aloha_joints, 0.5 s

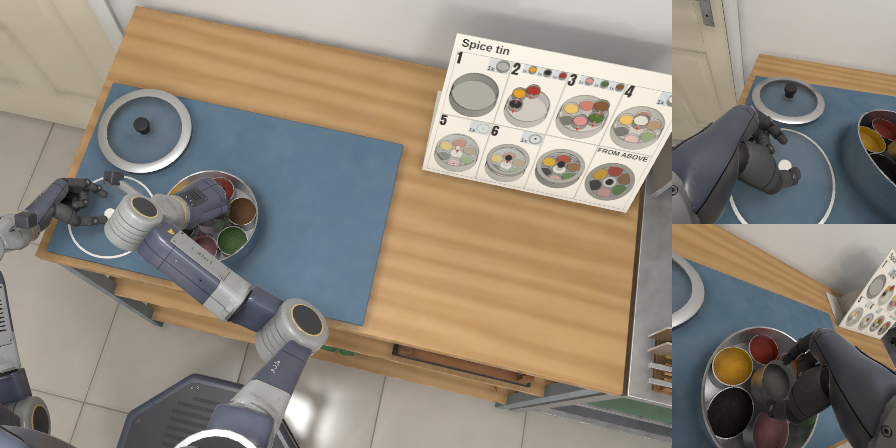R joints -1 49 -61 85 5 -109 85, 503 -4 96, 0 0 -100, 87 -50 0, 36, tips 15 11 124, 15 79 126, 6 45 63, -10 42 56, -22 42 51. L joints 65 -2 -40 108 39 -69 9, 474 206 71, 23 -65 -72, -94 -34 0, 22, tips 15 -21 125, 15 -73 126, 6 -43 75, -9 -40 66, -22 -39 60. Torso joints 643. Base. Camera 164 -326 1212, 31 7 -95, 23 -97 0
[1.133, -0.027, -0.706, 1.888, 0.687, -1.204, 0.154, 0.23, 0.015, -0.021, 0.125, 0.015, -0.073, 0.126, 0.006, -0.043, 0.075, -0.009, -0.040, 0.066, -0.022, -0.039, 0.060, -0.012, 0.850, -1.067, 1.490, 0.079, -1.895, 1.475, 0.37, 0.015, 0.011, 0.124, 0.015, 0.079, 0.126, 0.006, 0.045, 0.063, -0.010, 0.042, 0.056, -0.022, 0.042, 0.051, 0.643, 0.000, 0.000, 0.000]

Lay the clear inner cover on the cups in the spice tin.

[1.136, -0.086, -0.677, 1.797, 0.710, -1.125, 0.025, 0.08, 0.015, -0.033, 0.125, 0.015, -0.061, 0.126, 0.006, -0.043, 0.074, -0.010, -0.041, 0.066, -0.021, -0.039, 0.060, 0.008, 0.790, -1.117, 1.443, 0.045, -1.805, 1.514, 0.22, 0.015, 0.014, 0.124, 0.015, 0.076, 0.126, 0.006, 0.044, 0.063, -0.010, 0.043, 0.056, -0.022, 0.042, 0.051, 0.643, 0.000, 0.000, 0.000]
